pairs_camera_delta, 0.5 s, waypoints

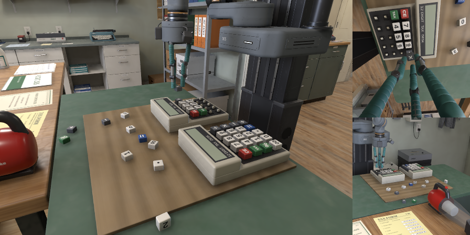R 1 -122 757, -2 91 42, -49 36 -80, 27. Camera 328, 0 -90 -43

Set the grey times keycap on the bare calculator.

position x=+30 y=+13 z=+26 rotation rx=+0.2 ry=+6.5 rz=+2.1 grip=-4
